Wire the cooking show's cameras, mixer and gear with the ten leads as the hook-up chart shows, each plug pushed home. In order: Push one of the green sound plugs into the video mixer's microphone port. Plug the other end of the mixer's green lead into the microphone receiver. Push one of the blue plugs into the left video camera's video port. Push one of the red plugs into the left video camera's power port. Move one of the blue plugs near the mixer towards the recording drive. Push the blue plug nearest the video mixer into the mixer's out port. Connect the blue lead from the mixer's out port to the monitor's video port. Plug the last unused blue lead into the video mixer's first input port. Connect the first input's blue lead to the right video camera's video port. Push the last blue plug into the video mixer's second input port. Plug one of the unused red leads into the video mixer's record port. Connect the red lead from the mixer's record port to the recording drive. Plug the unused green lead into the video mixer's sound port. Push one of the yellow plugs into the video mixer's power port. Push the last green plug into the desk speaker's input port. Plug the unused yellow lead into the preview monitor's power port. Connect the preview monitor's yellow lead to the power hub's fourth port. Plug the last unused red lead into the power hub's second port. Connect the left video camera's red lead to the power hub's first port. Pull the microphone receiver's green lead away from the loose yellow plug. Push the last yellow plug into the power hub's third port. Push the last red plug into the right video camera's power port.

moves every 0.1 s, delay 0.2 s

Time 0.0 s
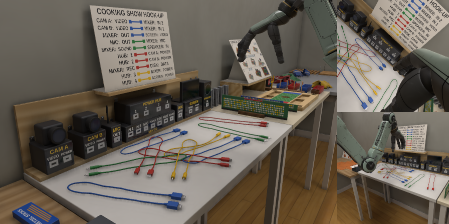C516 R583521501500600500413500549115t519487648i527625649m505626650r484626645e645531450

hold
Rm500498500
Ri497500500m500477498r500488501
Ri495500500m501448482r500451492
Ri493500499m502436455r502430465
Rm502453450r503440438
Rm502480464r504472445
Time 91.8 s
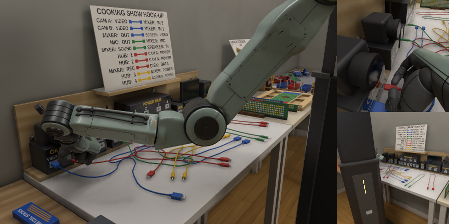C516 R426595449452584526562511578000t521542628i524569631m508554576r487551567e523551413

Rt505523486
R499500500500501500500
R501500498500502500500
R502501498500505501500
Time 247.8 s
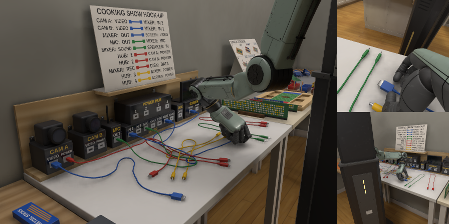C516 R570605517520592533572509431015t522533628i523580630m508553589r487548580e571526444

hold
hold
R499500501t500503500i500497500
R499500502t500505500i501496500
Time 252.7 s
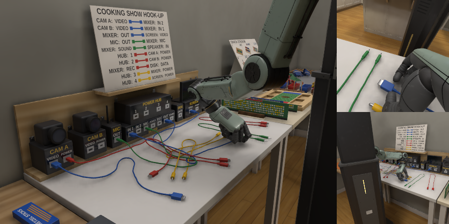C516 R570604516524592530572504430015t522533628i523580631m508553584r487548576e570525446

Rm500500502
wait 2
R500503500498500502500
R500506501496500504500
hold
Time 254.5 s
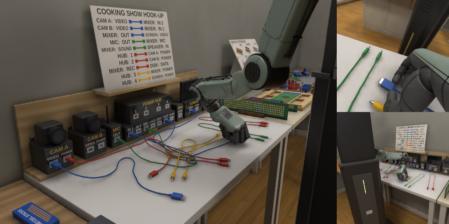C516 R570606517520594527572505430007t522537629i524572631m508553589r487548579e570525447

Rt503522488i504480487
Rt503523489i505478487m500500496r500500496
Rm500500496r500500497
Rt503523488m500500496r500500497
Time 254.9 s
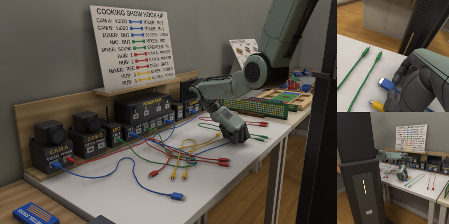C516 R570606517520594527572505430004t522538628i524572630m508552585r487548576e570525447

Ri505478486m500500496r500501497
hold
R500500500m500500496r500501497
R500496500499500500500
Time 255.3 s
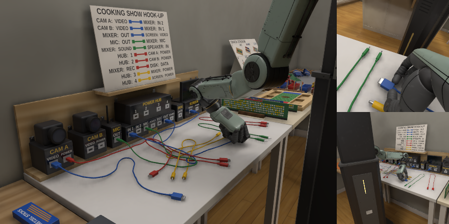C516 R570606517520594527572505430005t522538628i524571631m508552580r487549571e570525447

R501490500m500501497r500501497
R501487500
R500488499
R500492499m500501500r500502499
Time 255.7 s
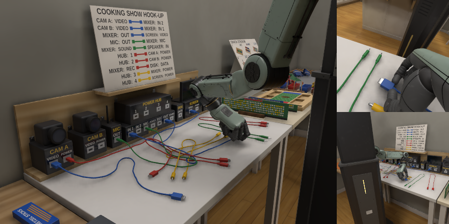C516 R570603517520594526572504430005t522538628i524572631m508553576r487550568e570525447

R500497500
hold
hold
hold
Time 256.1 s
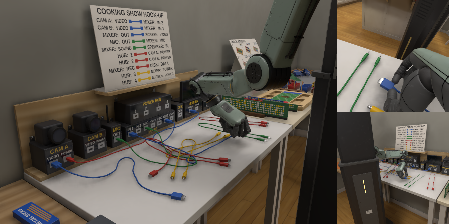C516 R570600516520594526572504430005t522539628i524572631m508554576r487552567e571525445

R499496501500499500500
R498491502500497500500
R495489504500490500500
R492489507500484500500
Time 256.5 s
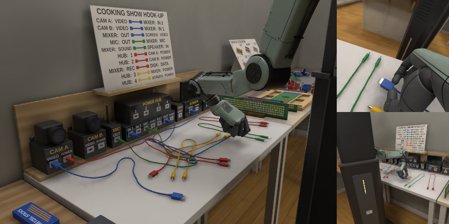C516 R570599517520594526572504431005t522539628i524572631m508554576r487552567e571525445

R489492509500478500500
R487494512501474500500
R486495512501473500500
R486496511500473500500
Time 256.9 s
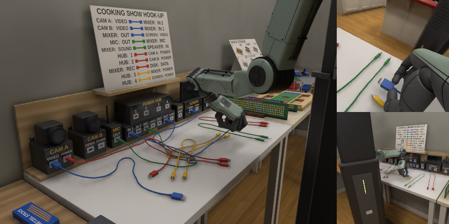C516 R565595521511595530589504454005t522539628i524572631m508554576r487552567e571527441

R484496508500473500500
R483495506501473500500
R482495503501472500500
R482496502501472500500
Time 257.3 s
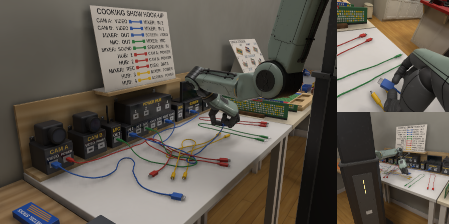C516 R558592525498595532600504494005t522539628i524572631m508554576r487552567e574528434

R482496501501473501500
R482496500501473501500
R482498497501473501500
R482499495500473501500
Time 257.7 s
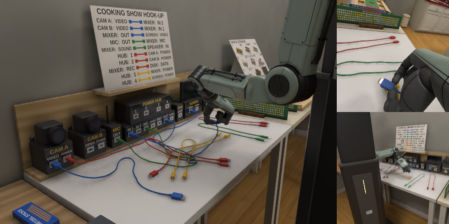C516 R549590526485595529593504536005t522539628i524572631m508554576r487552567e579530425

R483498493500473501500
R482498490501475501500
R477495485501480501500
R471491481500486501500
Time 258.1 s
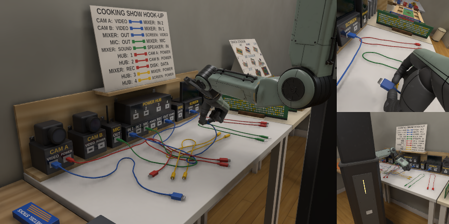C516 R541590523475595520571504570005t522539628i524572631m508554576r487552567e585531418

R466487476500492501500
R462484472500496501500
R460485471
R460488470499499501500
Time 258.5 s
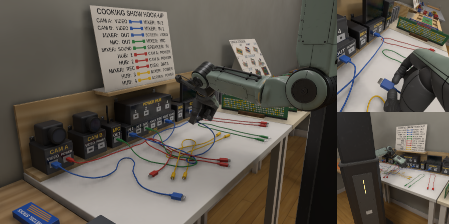C516 R527585514471594516556503582005t522539628i524572631m508554576r487552567e588531414

R459492470499499502500
R458496469499499502500
R458499468
R457500469499499501500
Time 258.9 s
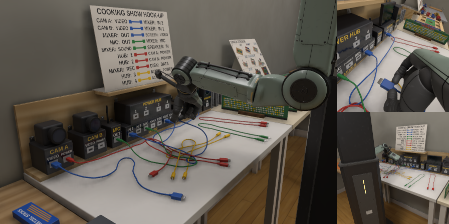C516 R509580501469594516555504583005t522539628i524572631m508554576r487552567e585531416

R457501469
R458501469498499501500
R458501469
R458502469499499501500
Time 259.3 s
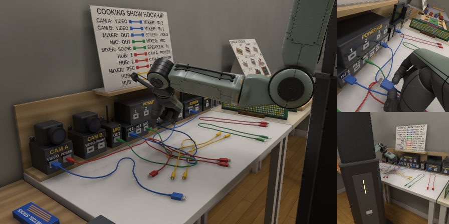C516 R490580487469594516554504584005t522539628i524572631m508554576r487552567e577530420

R461506471499498501500
R464510473
R466515475499499501500
R468518476
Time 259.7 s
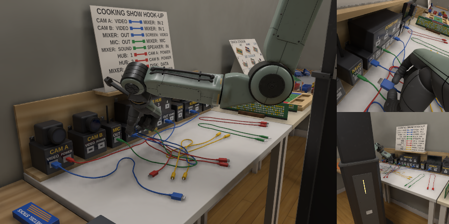C516 R472582473467593515552505585005t522539628i524572631m508554576r487552567e564528421

R469520478499499501500
R470519480
R472516487500499501500t503523489i505477485
R475513495
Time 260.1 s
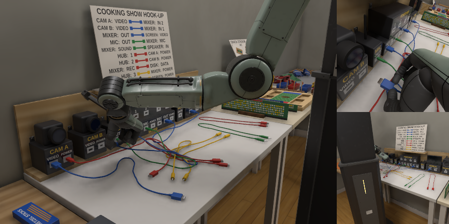C516 R457590463467593514552505586005t522539628i524572631m508554576r487552567e550524419

R480509503499499500500
R485504507
R491501507
R495500504
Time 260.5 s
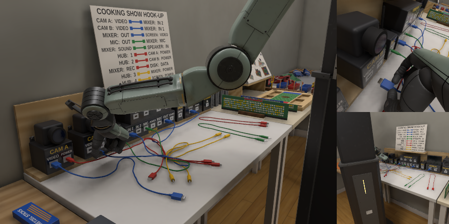C516 R447596462466593514550505586005t522539629i524572631m508554576r487552567e537519419

hold
hold
hold
R500500500
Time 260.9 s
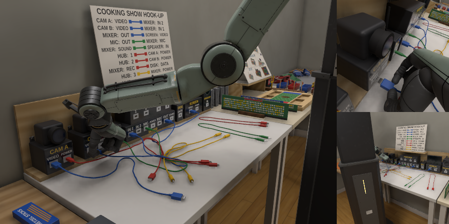C516 R445596463466593513550506586005t522539629i524572631m508554576r487552567e534517420

R499500501
R498500501501501499500
R496500502503501498500
R495500503503501497500
R494499503502501498500
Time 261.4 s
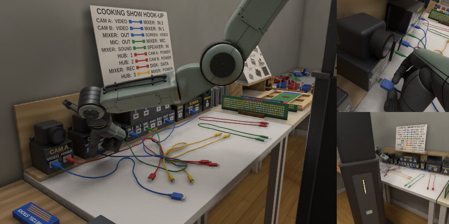C516 R444596464467593514551505586005t522539629i524572631m508554576r487552567e533516420

R495499503502501499500
R497499503
R497499502
R497500502
